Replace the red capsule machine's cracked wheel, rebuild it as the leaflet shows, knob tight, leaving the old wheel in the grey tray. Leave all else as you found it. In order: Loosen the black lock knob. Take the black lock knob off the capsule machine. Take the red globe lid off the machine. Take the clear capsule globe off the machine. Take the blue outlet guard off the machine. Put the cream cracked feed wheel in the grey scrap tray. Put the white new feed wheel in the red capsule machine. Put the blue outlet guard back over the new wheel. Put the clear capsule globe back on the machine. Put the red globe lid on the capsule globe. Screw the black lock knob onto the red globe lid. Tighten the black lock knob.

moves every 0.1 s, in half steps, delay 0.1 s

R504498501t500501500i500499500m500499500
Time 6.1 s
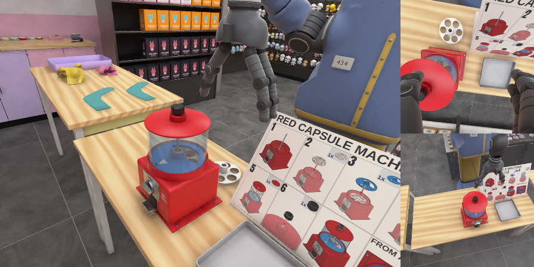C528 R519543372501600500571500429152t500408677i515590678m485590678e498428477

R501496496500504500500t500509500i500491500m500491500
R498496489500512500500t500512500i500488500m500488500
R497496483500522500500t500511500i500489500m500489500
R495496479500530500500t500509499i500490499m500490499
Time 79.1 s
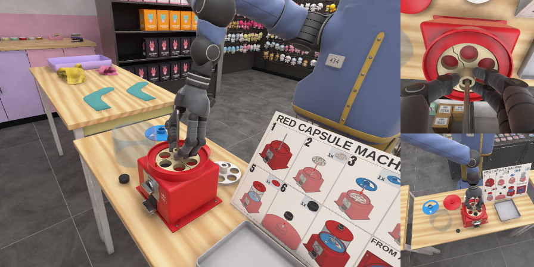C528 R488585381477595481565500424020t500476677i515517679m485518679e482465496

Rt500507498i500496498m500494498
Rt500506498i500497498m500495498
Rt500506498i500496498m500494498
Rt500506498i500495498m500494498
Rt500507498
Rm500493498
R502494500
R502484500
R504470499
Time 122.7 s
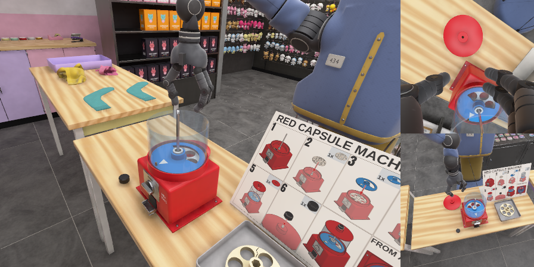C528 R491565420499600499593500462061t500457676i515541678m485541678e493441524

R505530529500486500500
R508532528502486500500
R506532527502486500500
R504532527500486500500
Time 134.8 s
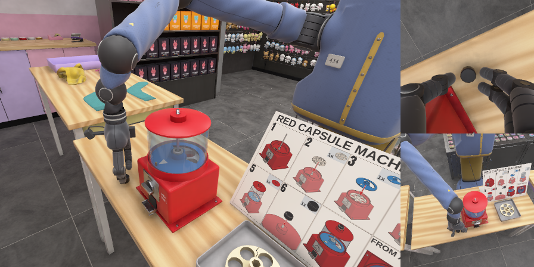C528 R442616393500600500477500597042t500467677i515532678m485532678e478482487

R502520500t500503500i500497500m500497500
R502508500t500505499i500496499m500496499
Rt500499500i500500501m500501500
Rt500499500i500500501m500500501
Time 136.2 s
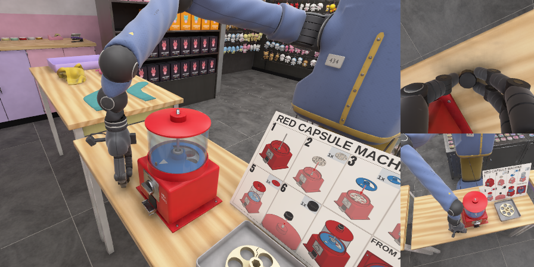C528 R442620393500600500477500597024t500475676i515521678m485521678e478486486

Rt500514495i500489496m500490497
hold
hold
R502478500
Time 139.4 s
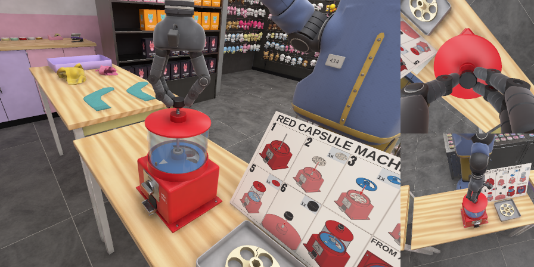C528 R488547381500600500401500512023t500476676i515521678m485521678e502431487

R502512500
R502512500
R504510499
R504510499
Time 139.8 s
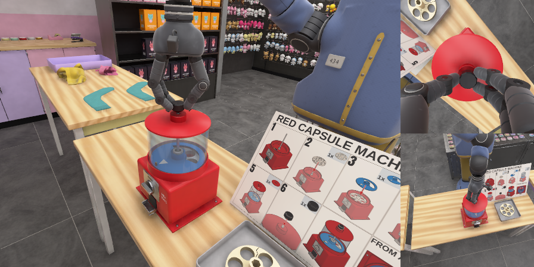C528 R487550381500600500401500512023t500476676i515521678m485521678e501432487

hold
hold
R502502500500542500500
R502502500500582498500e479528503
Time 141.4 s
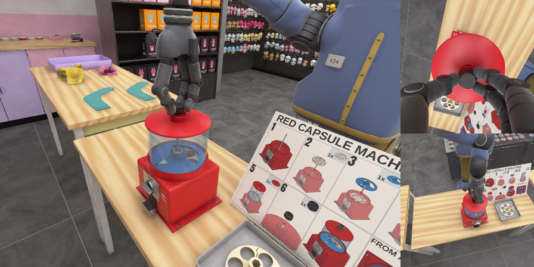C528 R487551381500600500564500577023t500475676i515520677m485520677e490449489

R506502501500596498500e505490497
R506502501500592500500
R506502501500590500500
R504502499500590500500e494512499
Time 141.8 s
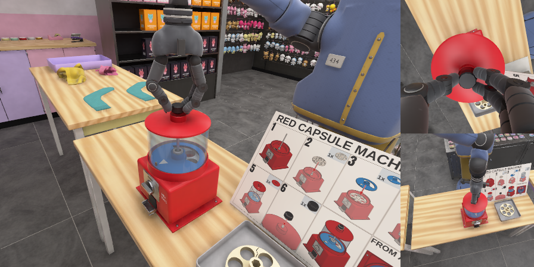C528 R487551381500600500598500518023t500475676i515520677m485520677e490449489

R504502499500590500500e507490497
R506502499500590500500
R504502499500590500500e492516499
R504502499498592500500i500491497e492514499
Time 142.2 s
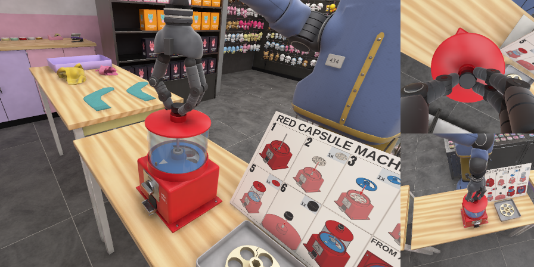C528 R487551381500600500589500455023t500475676i515520677m485520677e490449489

R504502499500592500500e504492499
R504502499500596498500e502496498
R504502499500598500500
R504502499498600500500e492514501
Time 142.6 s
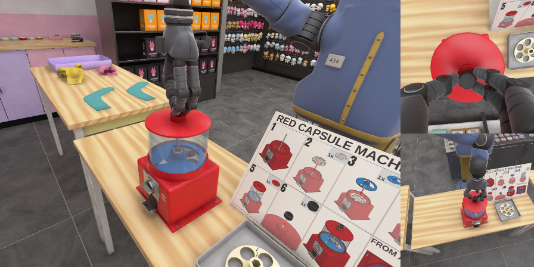C528 R487551381500600500542500409022t500475676i515520677m485520677e491448489

R502502498498594500500e502496500
R504502499500592500500
R504500499500596500500e492516499
R502502498498596500500t500512496i500493498m500493498
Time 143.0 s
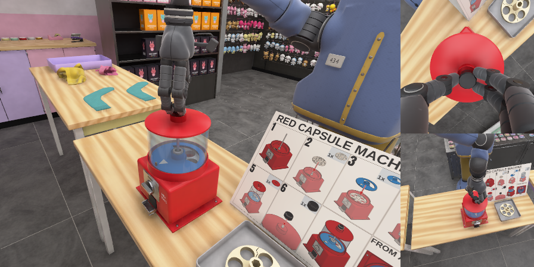C528 R487551381499600500474500403022t500475676i515520677m485520677e490448488

R502502500498564500500t500505498i500497499m500497499
R502500500500526500500t500499500i500501500m500501500
R502502498500506500500t500498500i500502500m500502500
Rt500498500m500502500
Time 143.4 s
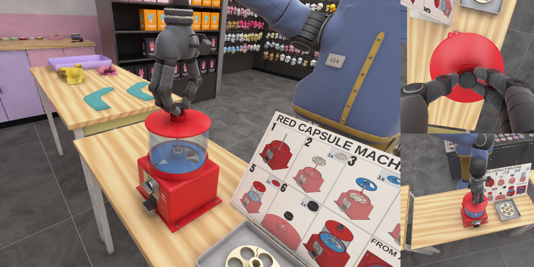C528 R487551381500600500434500425024t500474676i515521678m485521678e489451489

hold
R504498501500496500500t500497500i500503500m500503500e505492497
R504496501500464500500t500495500i500507500m500506500e515474496
R504494499500426500500m500506500
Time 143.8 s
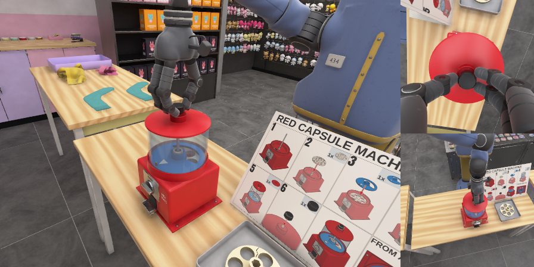C528 R487552381500600500434500425029t500472676i515522678m485523678e489451489

R504496499500406502500t500499500e513478496
R502498500502402502500
R502496500502400500500m500501500e513478496
R502498500500398500500
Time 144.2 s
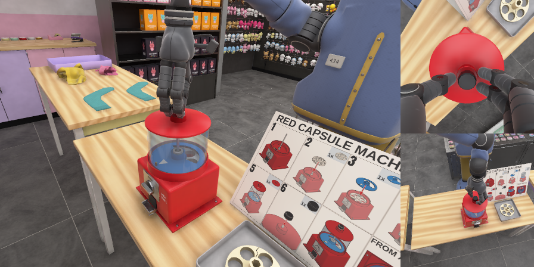C528 R487552381500600500489500401038t500468676i515529678m485529678e493445488

R504496499500398500500e512478498
R504496501500398500500
R504496499500398500500e517476493
R502496498500396502500
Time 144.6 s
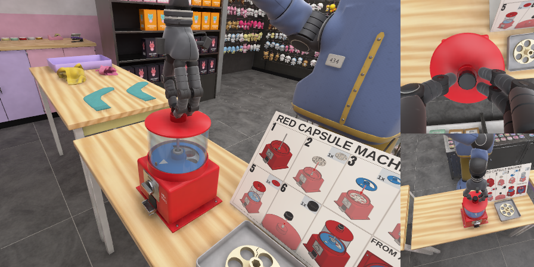C528 R487552381500600500559500419038t500469676i515529678m485529678e496440488

R502496500502398502500
R502496500502398502500e518474491
R502498498500398500500
R504498499500400500500e520474491
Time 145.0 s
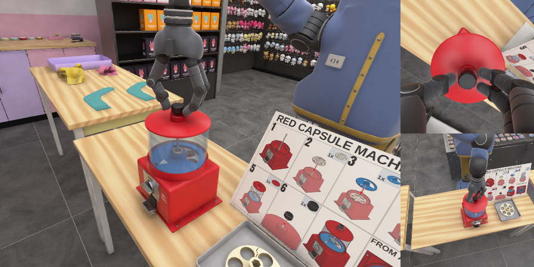C528 R487551381500600500598500482038t500469676i515529678m485529678e500434487

R504498501500400500500
R504496501500398502500
R502496500500396500500e524474488
R502496498500396500500
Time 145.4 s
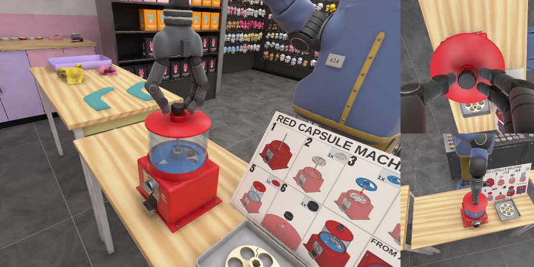C528 R487551381500600500585500552038t500469676i515529678m485529678e504428486

R502496498500396502500
R504498501500396502500e529472484
R504498501500394500500
R504496499500394500500
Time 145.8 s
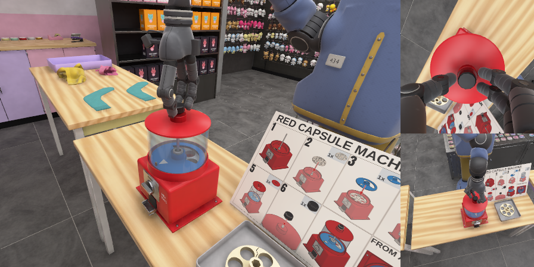C528 R487552381500600500525500597038t500469676i515529678m485529678e511421483

R502496498500394500500e534472479
R502496500500394502500
R504496501500394502500
R504498501500394500500t500501500i500499500m500498500
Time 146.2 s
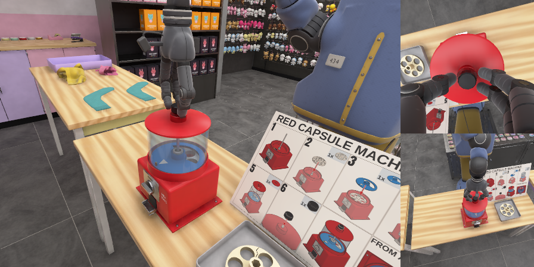C528 R487551381500600500450500587038t500469676i515529678m485529678e519414479

R502498500500396500500t500504500i500496500m500496500
R502496498500400500500e517490483
R504496499500424500500i500496500m500496500e504500490
R502496500500462502500t500504500i500496500m500496500
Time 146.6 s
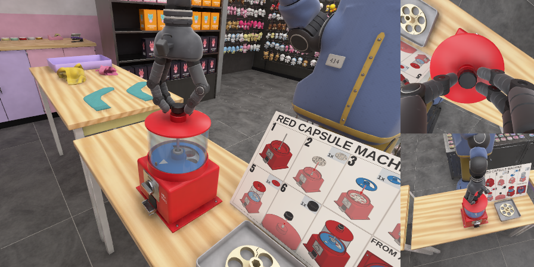C528 R487551381501600500404500529032t500472676i515526678m485526678e525409476

R502498500500490502500i500496501m500496501
Rt500500501i500496501m500496501
Rt500498500i500496500m500495500
R502498498500524500500i500500499m500494499e461528514
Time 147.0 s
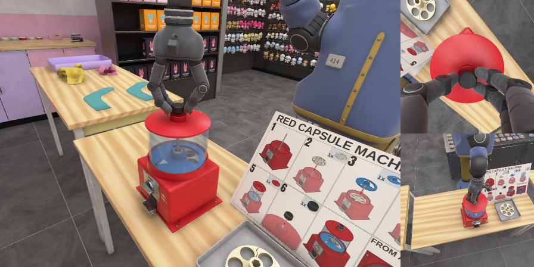C528 R487551381500600500401500512026t500474676i515523678m485522678e526409476

R502498498500564500500t500506498i500496498m500496498e428554531
R502498500500596500500t500512497i500491497m500492497
R504498501500608500500t500516495i500488496m500488495
R506496499500608500500i500490497m500489496
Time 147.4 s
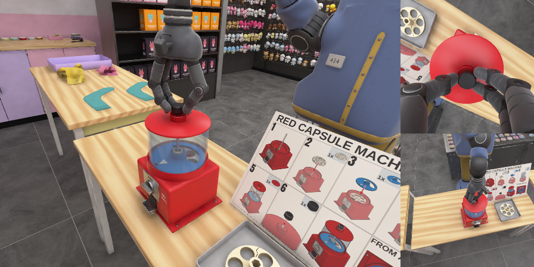C528 R487551381500600500413500549024t500473676i515520677m485520678e516416481

R504496501500606500500
R504496501500606500500e466536511
R504496501500606500500
R504496501500602500500
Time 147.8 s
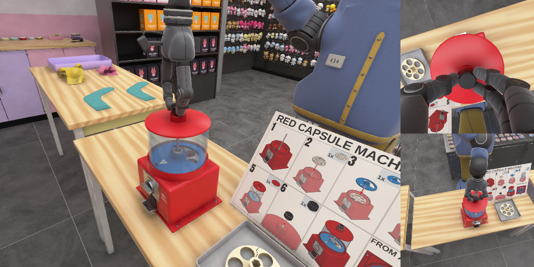C528 R487551381500600500473500596023t500475676i515520677m485520678e508423484

R504496501500602500500e472534508
R504496501498600500500
R504496499500602500500
R504496499500604500500e475532502
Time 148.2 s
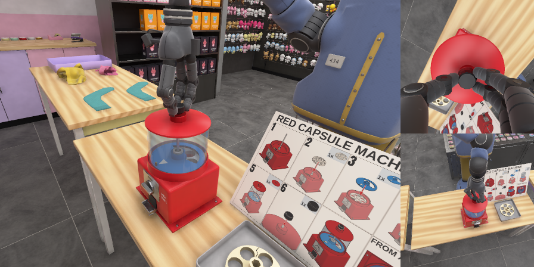C528 R487551381500600500545500589023t500475676i515519677m485520678e503430487

R504496499500602500500
R504496499498602500500e477532504
R504496501498602500500
R504496501500600500500e482530501
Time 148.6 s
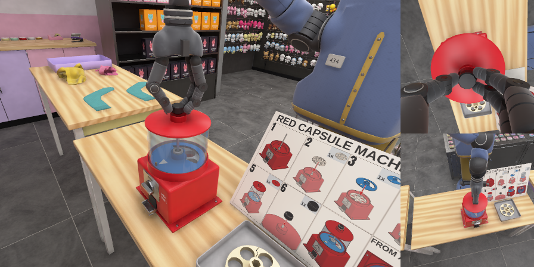C528 R487551381500600500594500534023t500475676i515519677m485520678e498436488

R504496499500602498500
R504496499500602500500e482528499
R502496498500602500500
R504496499500604500500e484528499
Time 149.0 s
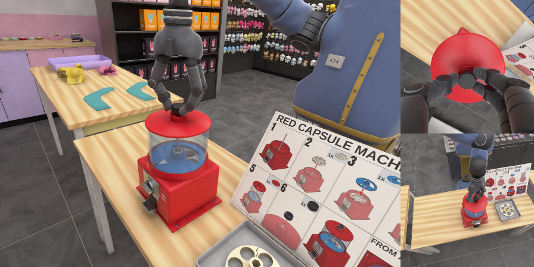C528 R487551381500600500593500462023t500475676i515519677m485520678e494442489

R502496498498602500500
R502496498500602500500e486526500
R502496500500602500500
R502496498500598500500e488522498
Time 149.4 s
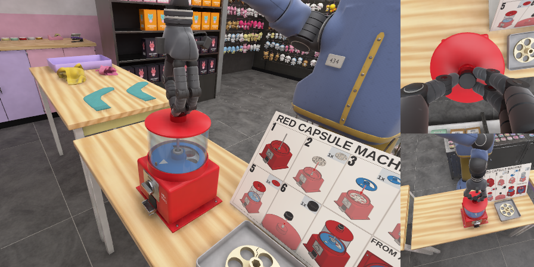C528 R487552381500600500542500409023t500475676i515519677m485520678e491447489

R502496498500594500500e498506500
R502496500500590500500e506490499
R504496501500594500500
R502496500500596500500t500511496i500492497m500492497e492516501
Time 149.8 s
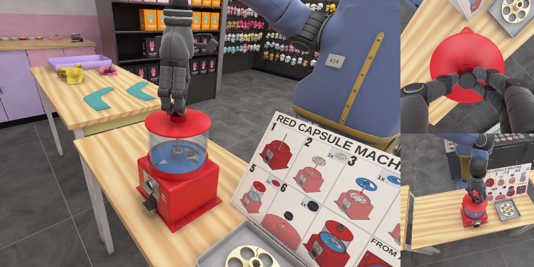C528 R487552381500600500474500403023t500475676i515519677m485520678e491448489

R502496500500566500500t500504499i500497499m500497499
Rt500499500i500501500m500501500
R502496500500504502500t500498500i500502500m500502500
Rt500498500i500502500m500502500
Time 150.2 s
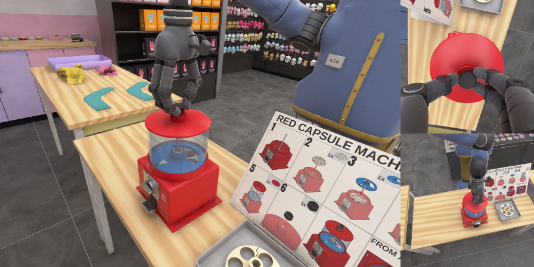C528 R487552381500600500433501425025t500474676i515520678m485521678e490450489

hold
R504498499500496500500t500498500i500503500m500503500
R504498499500464500500t500496500i500508500m500507500e511480498
R504498499500426500500i500507500m500506500
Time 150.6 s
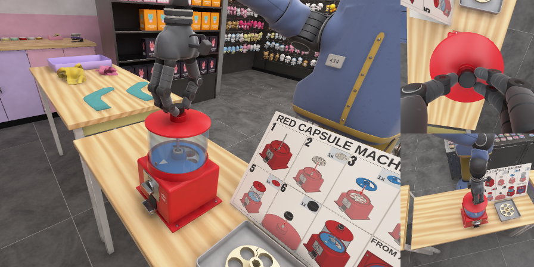C528 R487551381500600500434500425029t500472676i515523678m485523678e490450489

R504496499500406500500t500499500e515474496
R504498501500400500500
R502496500500400502500e513478496
R502496498500400502500
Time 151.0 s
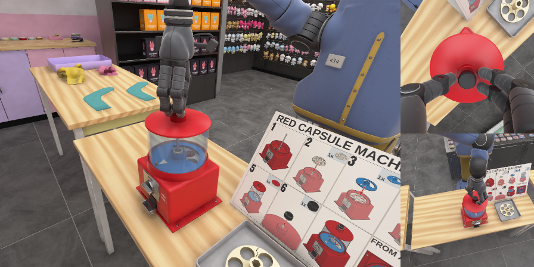C528 R487552381500600500490500401038t500469676i515529678m485529678e493444489

R502496498502400500500e515478492
R504498501502400500500
R502496498500398500500e517476495
R504498501500398500500
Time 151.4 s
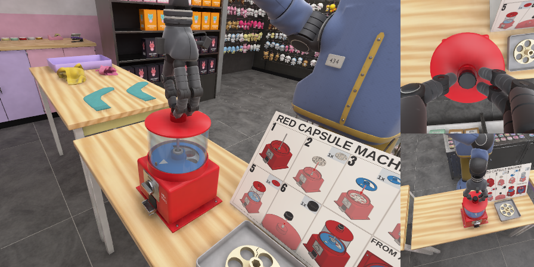C528 R487551381500600500559500420038t500469676i515530678m485529678e497438488

R504496501500398502500
R504498499500398502500e520474491
R502498498502398500500
R504496499500398500500
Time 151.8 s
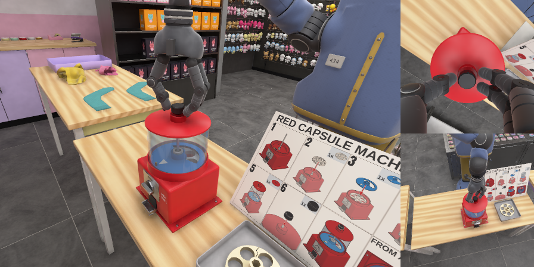C528 R487552381500600500598500481038t500469676i515530678m485529678e501433487

R502498500500400500500e521474493
R502496502500398502500
R504496499500398502500
R504496499500398500500e525474486
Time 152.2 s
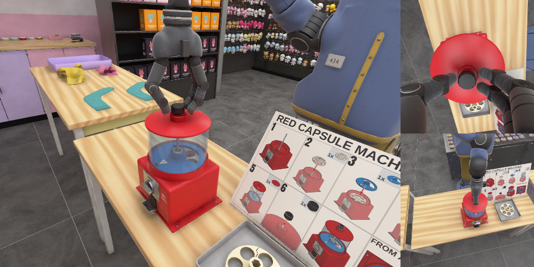C528 R487552381500600500585500553038t500469676i515530678m485529678e506426485

R502498498500396500500
R502496500500394502500
R502498500500394502500e531474483
R504498501500394500500
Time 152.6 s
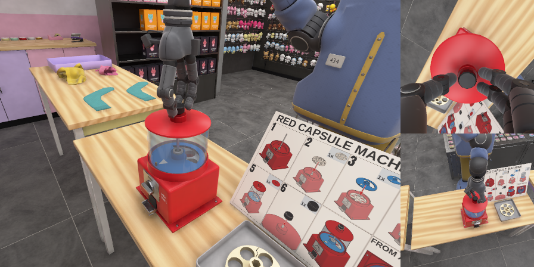C528 R487551381500600500525500597038t500469676i515530678m485529678e512420483

R504496499502392500500
R502496500500394500500e534472475
R504498499500398500500
R504498501500402500500m500499500
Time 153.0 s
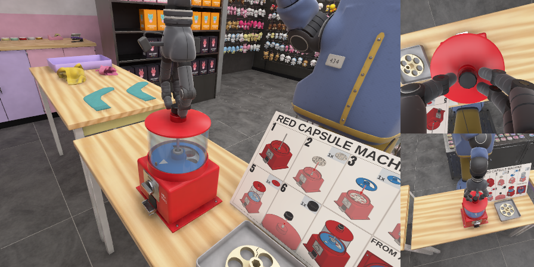C528 R487551381501600500450500587038t500469676i515530678m485529678e520413478

R502496500500402502500t500505500i500496500m500495500e516492486
R502496500500402500500e503500496
R502498500500416500500t500505500i500496500m500495500e496506497
R502498498500454500500t500505500i500496500m500495500
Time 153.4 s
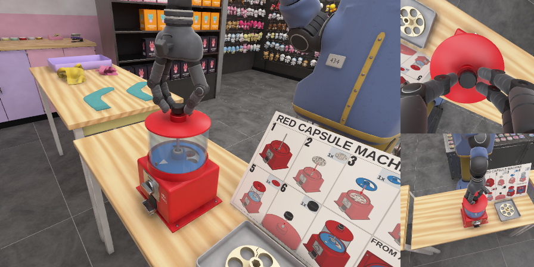C528 R487551381500600500405500532032t500472676i515527678m485526678e525409476

Rt500499500i500496500m500495500
Rt500499500i500496500m500495500
R502496500500500500500i500496501m500499500
Ri500496501
